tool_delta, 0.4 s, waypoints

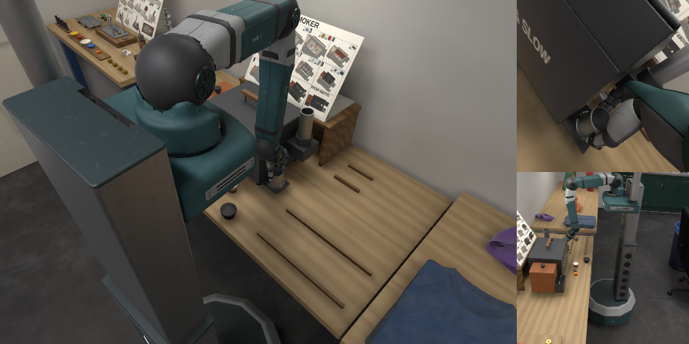R 69 836 842, 0 100 0, 48 0 88, 57, tips 15 10 124, 21 83 126, 4 83 126. Base. Camera 1658, 1 70 71, 100 -1 0

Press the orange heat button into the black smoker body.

R491448464499499501499i500500500m500501500 B500500500
